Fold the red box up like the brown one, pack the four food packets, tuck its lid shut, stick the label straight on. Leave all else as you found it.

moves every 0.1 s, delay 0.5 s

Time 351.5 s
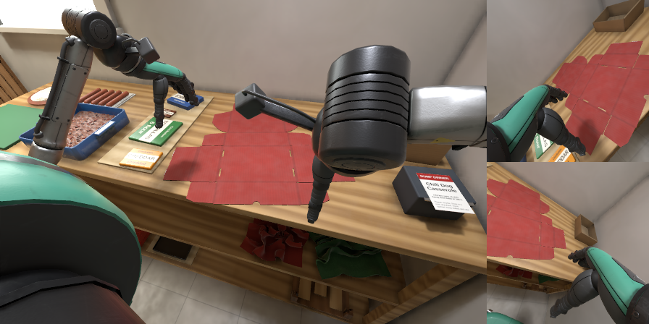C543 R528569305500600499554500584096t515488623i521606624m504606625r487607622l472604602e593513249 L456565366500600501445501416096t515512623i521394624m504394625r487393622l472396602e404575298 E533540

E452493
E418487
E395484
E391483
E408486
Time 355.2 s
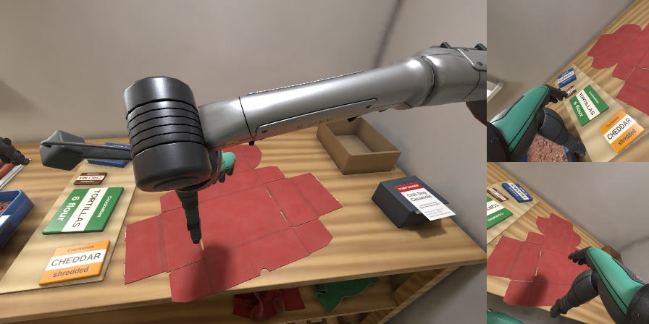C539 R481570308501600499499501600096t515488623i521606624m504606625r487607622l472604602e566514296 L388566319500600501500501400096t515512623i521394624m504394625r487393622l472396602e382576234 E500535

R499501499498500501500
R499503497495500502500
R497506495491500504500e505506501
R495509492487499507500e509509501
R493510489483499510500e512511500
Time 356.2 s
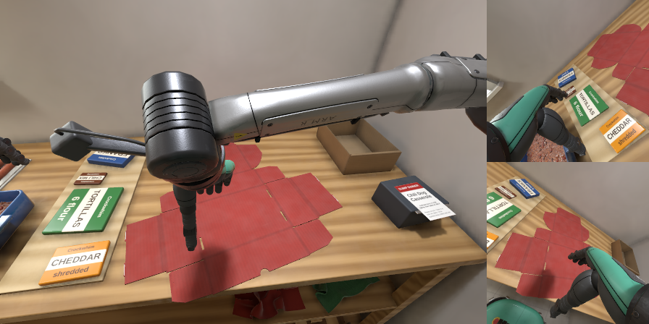C539 R479574304492598482498518598096t515488623i521606624m504606625r487607622l472604602e569518297 L388566319500600501500501400096t515512623i521394624m504394625r487393622l472396602e382576234 E500535

R481480499468510532500e526526493
R483469511467514535500e526527491
R489464528467520538500e528530488
R499459548468526540500e531531484
R514459569469533541500e531530480
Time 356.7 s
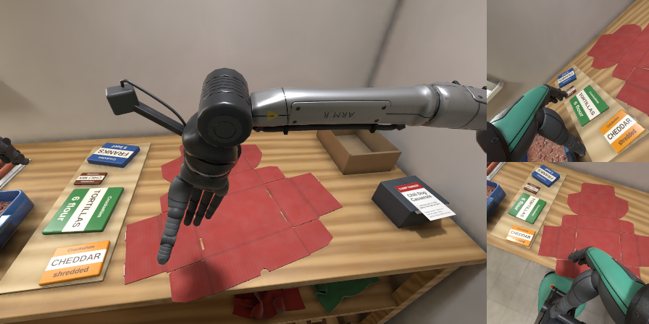C539 R471573296463575445490555583096t515488623i521606624m504606625r487607622l472604602e576525296 L388566319500600501500501400096t515512623i521394624m504394625r487393622l472396602e382576234 E500535

R533467588470540539500e531529477
R557480604470546537500e530528474
R577496611468550534500e528525473
R581505604462549532500e519519479
R564505585454540535500e505512492
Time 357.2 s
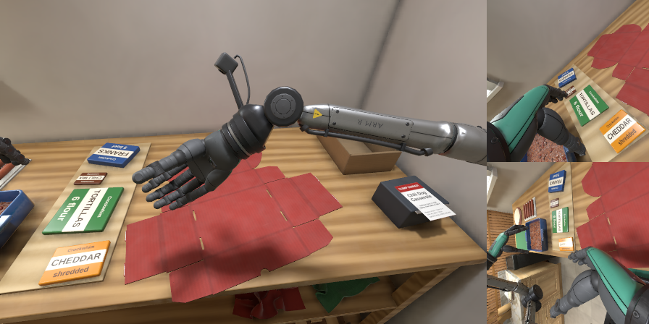C539 R464552313415493448464580548096t515488623i521606624m504606625r487607622l472604602e592542290 L388566319500600501500501400096t515512623i521394624m504394625r487393622l472396602e382576234 E500535

R540503565447530541500e493508504
R525507554441524547500
R520513547439524552500
R520519540442525552500
R519524530445526551500e481506512
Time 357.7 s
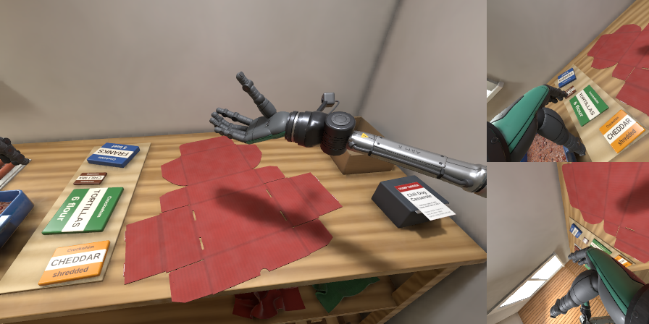C539 R496545366430440539449580532096t515488623i521606624m504606625r487607622l472604602e602552280 L388566319500600501500501400096t515512623i521394624m504394625r487393622l472396602e381576234 E500535

R515528519447527550500e481505511
R509530508450527548500e482505510
R502533498452526545500e481507509
R496532490454525542500e482507508
R494529485456525538500e483506507
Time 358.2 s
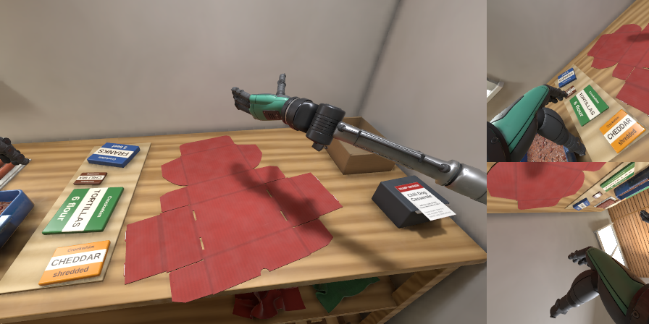C539 R510555391500489599404528503096t515488623i521606624m504606625r487607622l472604602e595556285 L388566319500600501500501400096t515512623i521394624m504394625r487393622l472396602e382576234 E500535

R501527482459527532500e486507505
R516522485464526522500e490508502
R532518489471524512500e495508500
R542517491476521505500e499508498
R543515491480518502500e500507497
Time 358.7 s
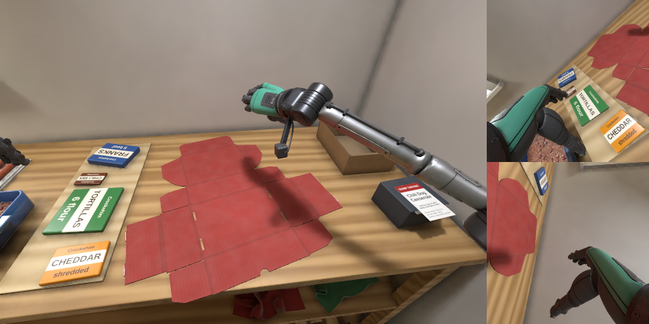C539 R512574389516574565416475548096t515488623i521606624m504606625r487607622l472604602e586559290 L388566319500600501500501400096t515512623i521394624m504394625r487393622l472396602e382576234 E500535

R539513490483515501500e500507496
R533511489485513500500e500505497
R526510488487510500500e500505498
R520507490489508500500e500503499
R514505493492506500500e500502499
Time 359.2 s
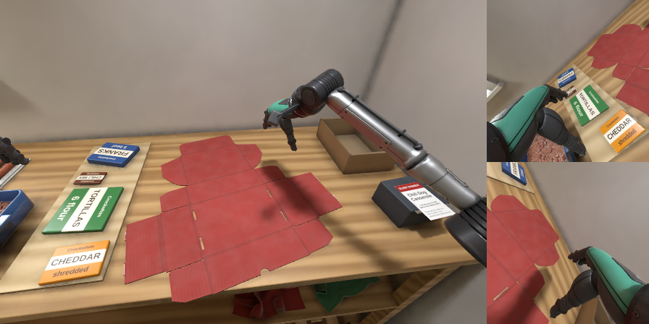C539 R525584381512598519445491583096t515488623i521606624m504606625r487607622l472604602e583562290 L388566319500600501500501400096t515512623i521394624m504394625r487393622l472396602e382576234 E500535

R509503495495504500500e500501500
hold
hold
hold
R500500500
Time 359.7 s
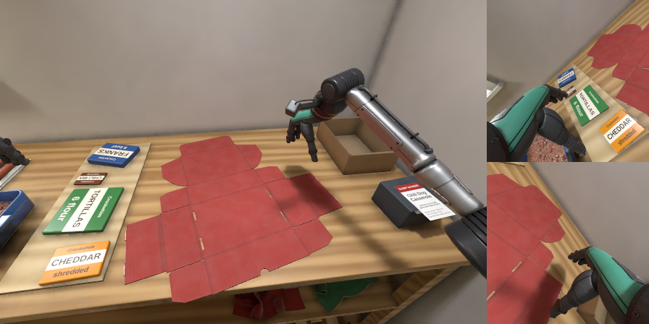C539 R539590375512599492463512592096t515488623i521606624m504606625r487607622l472604602e584565288 L388566319500600501500501400096t515512623i521394624m504394625r487393622l472396602e382576234 E500535

hold
L512506504499500500500
L530514509497499501500
L544521514496498502500
L549523515496498502500
L550523515496498502500
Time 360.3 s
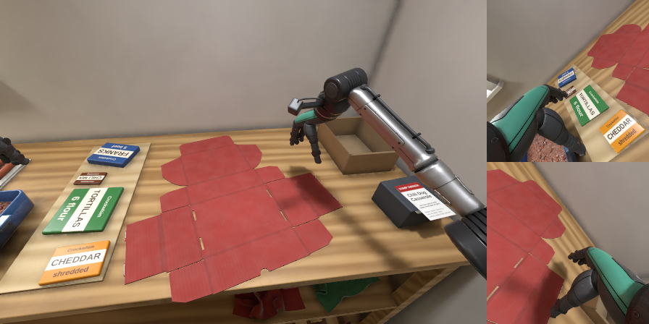C539 R540590374512599490464514592096t515488623i521606624m504606625r487607622l472604602e584565288 L388566319500600501500501400096t515512623i521394624m504394625r487393622l472396602e382576234 E500535

L549523515496498501500
L548523516497498501500
L549524516497498501500
L550524516496498502500
L549523515496498502500
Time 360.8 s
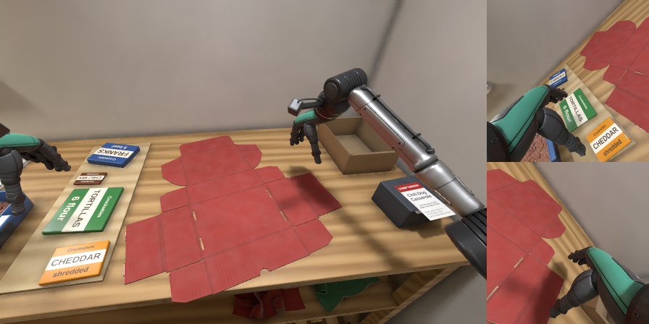C539 R540590374512599490464514592096t515488623i521606624m504606625r487607622l472604602e584565288 L404574324497600495503495400096t515512623i521394624m504394625r487393622l472396602e381574237 E500535

L537517511497499501500
L519508505
hold
hold
hold
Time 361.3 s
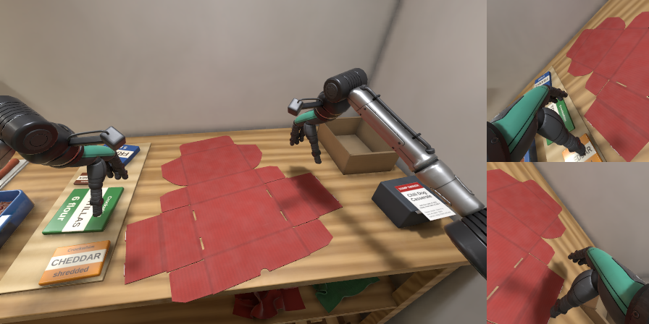C539 R540590375512599490464514592096t515488623i521606624m504606625r487607622l472604602e584565288 L431588333494599487507487401096t515512623i521394624m504394625r487393622l472396602e388575256 E500535

L500500500
hold
E503507
E507522
E511535
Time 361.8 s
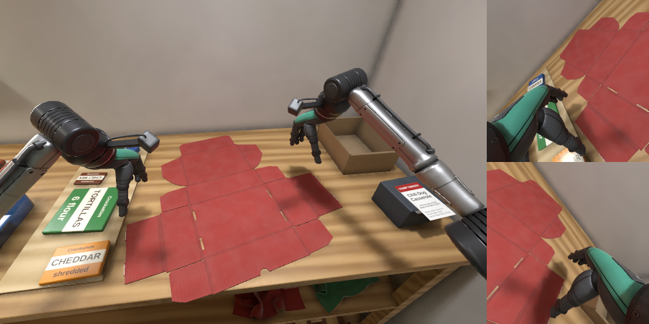C539 R540590375512599490464514592096t515488623i521606624m504606625r487607622l472604602e584565288 L436590334494599486508486401096t515512623i521394624m504394625r487393622l472396602e391577259 E500535

E510534
hold
hold
hold
hold
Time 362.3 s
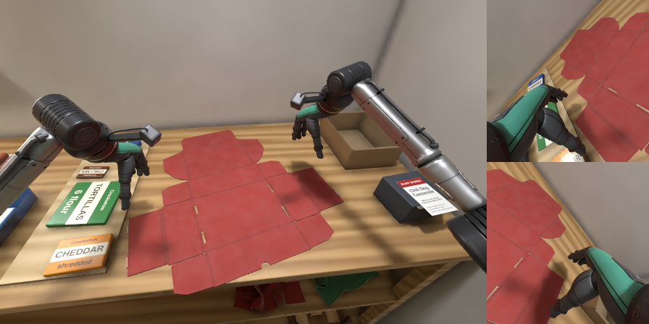C543 R543589374511599490466514593096t515488623i521606624m504606625r487607622l472604602e585564287 L438588336494599486506486401096t515512623i521394624m504394625r487393622l472396602e392576262 E501538

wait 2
R500503500 L500503500
R499522500 L499522500
R499543500 L499543500
R498556500 L499556500
R498554501500499500500 L499555500
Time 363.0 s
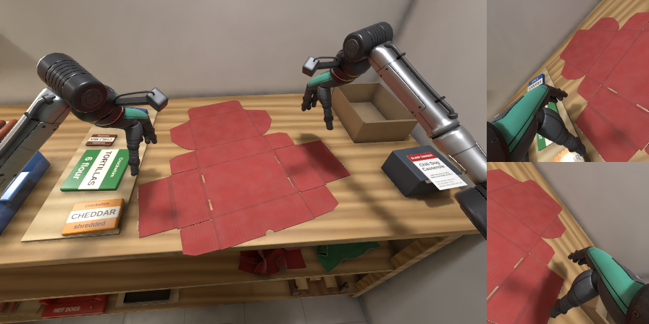C547 R546587374511599489468514594096t515488623i521606624m504606625r487607622l472604602e586562286 L440587338494599486503486401096t515512623i521394624m504394625r487393622l472396602e392574265 E503543

R499541500 L499541500
R500526500 L499526500501500500500
R500515500 L500515500
R500513499 L500513499
R500512499 L500512499
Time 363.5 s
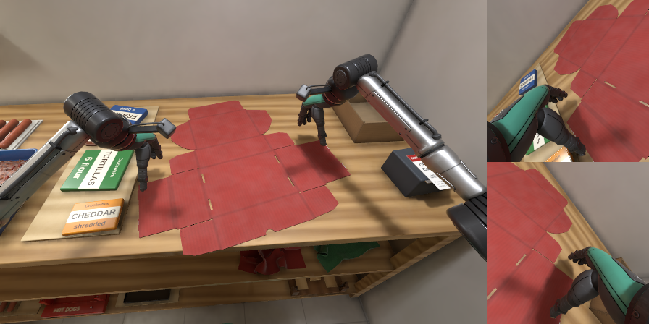C547 R546606374511599489468514594096t515488623i521606624m504606625r487607622l472604602e585569282 L440606338493599485503486401096t515512623i521394624m504394625r487393622l472396602e392578257 E503543

R500511500 L500511500
R500507500 L500507500
hold
L500503499
hold
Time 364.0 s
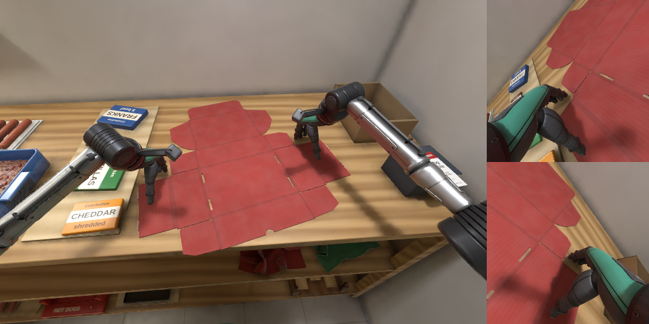C547 R546616374511599489468514594096t515488623i521606624m504606625r487607622l472604602e584573281 L439616338493599486503486401096t515512623i521394624m504394625r487393622l472396602e392580254 E503543

hold
R500504500 Lm500499501
R500506500 Lm500498501
R500506500
R500506500
hold
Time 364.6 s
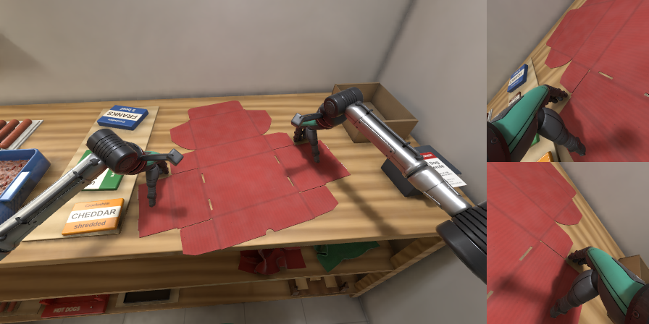C547 R546618375511599490468513594096t515488623i521606624m504606625r487607622l472604602e584573281 L440618339493599488503488401096t515512623i521394624m504394625r487393622l472396602e392581254 E503543

Lm501499500
Rm501501501
R502505497 L501503497
R504505491 L503503491
R505505486 L505503486
R506505483 L506502484
R506505485m501493502 L505502486m501505501
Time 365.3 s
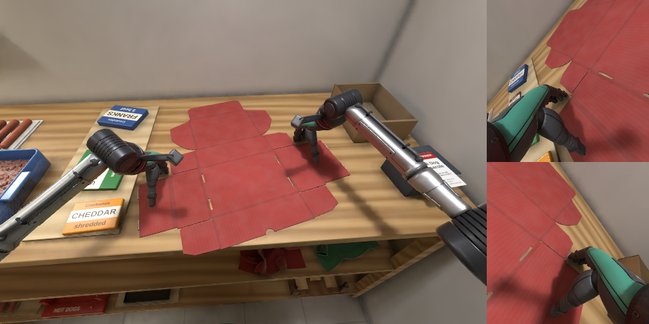C547 R546618375511599491468512594096t515488623i521606624m503606625r487607622l472604602e584574281 L440618339493599488503488401096t515512623i521394624m504394626r487393622l472396602e392581254 E503543

Rm501491503 L503502491m501506501
R502505496m501490503 Lm501507501
Rm501488503
Rm501487503 Lm501507501
Rm501486503 Lm500507502
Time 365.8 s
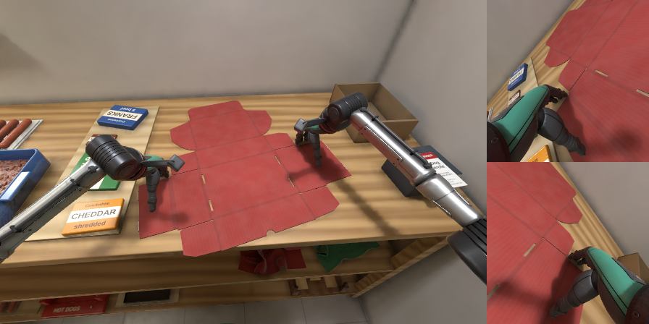C547 R547618370511599492468511594096t515488623i521606624m504613624r487607622l472604602e589575276 L441618334493599488503488401096t515512623i521394624m504389624r487393622l472396602e390581250 E503543

Rm501486503 B495504494
Rm501486502 B487511483
Rm500486502 B477520470
B469527460
Rm500487502 B463531453
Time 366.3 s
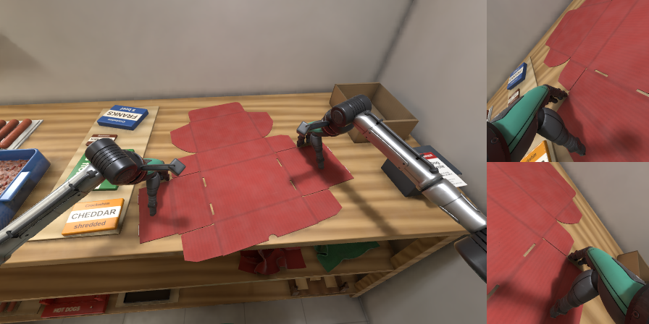C547 R548618369510599492468511594096t515488623i521606624m504611625r487607622l472604602e589576275 L442618332493599488503488401096t515512623i521394624m505392624r487393622l472396602e390581250 E503543

Rm500489502 Lm502505501 B461533450
B462533450
Rm500493502 B465531454
Rm500494502 Lm501503501 B471525462
Rm500495501 B479518472
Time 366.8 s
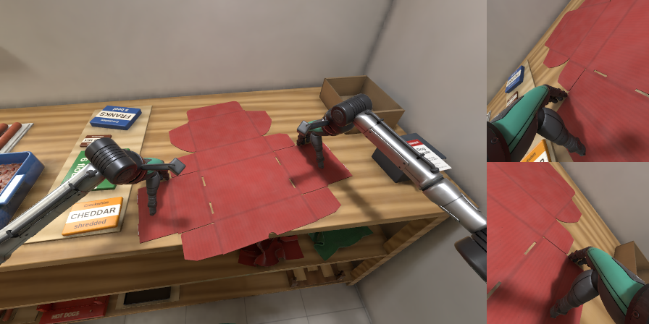C547 R548618369510599492467511594096t515488623i521606624m504605625r487607622l472604602e588576271 L442618332493599488504488401096t515512623i521394624m503394625r487393622l472396602e389581250 E503543

Rm500496501 B488510485
Lm500503501
Rm500497501 Lm500502501
Rm500498501
Rm499500501
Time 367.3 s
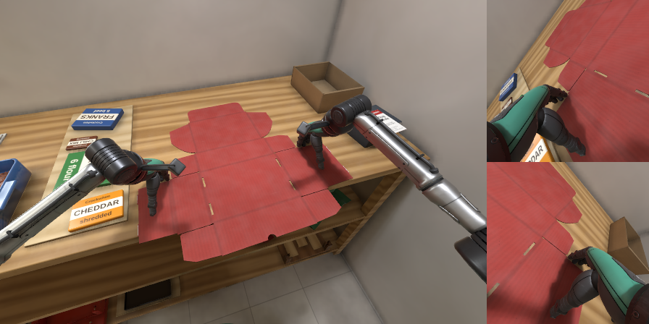C547 R548618369511599492467511594096t515488623i521606624m504603626r487607622l472604602e590576276 L442618333493599488503488401096t515512623i521394624m505395625r487393622l472396602e391581251 E503543

Rm498502501 Lm501499500
Lm501499500
Rm499503500 Lm501499500
Rm499503500
Rm499504500 Lm501499500
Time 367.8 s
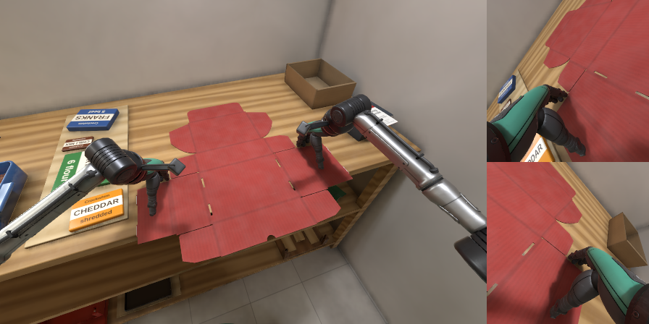C547 R547618369510599492467511594096t515488623i521606624m505601626r487607622l472604602e589576275 L442618332493599488504488401096t515512623i521394624m503397626r487393622l472396602e390581250 E503543

Rm498505500 Lm501498500
R500497501500500500500m498505500 L499497502499500499500
R499483501m498506500 L493482505497498495500
R495469500500500501500 L487468508494497490500
R488468489500500501500m501500500 L484468510490495483500
R481477477501500502500 L485477511487493478500m499500500
R477489470502500503500m501498500 L486485513485492476500
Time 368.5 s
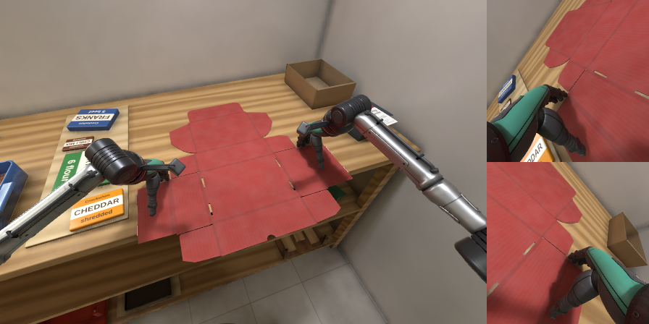C547 R548618369511599492467512594096t515488623i521606624m504603626r487607622l472604602e590576275 L442618332493599488504488401096t515512623i521394624m504395625r487393622l472396602e390581251 E503543

R475496468502500504500 L487488514486493475500
R474501466502500504500 L488490514486493475500
R474501466502500503500 L488491513486492475500
R474501465502500503500 L488492512486492476500
R473501465502500504500 L488493511486492476500
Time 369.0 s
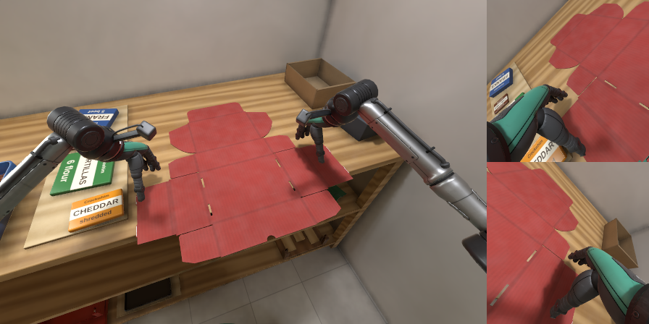C547 R542607363508599494467509594096t515488623i521606624m504607626r487607622l472604602e592575273 L437606336520594474506472404096t515512623i521394624m504394626r487393622l472396602e390578254 E503543

R474502465502500504500 L489494512486492476500
R475502466502500503500 L490495512485492476500
R475504467502500503500 L491496512485493476500
R477508470502499503500 L490496511486493476500
R483513478501499503500 L491497511486492476500
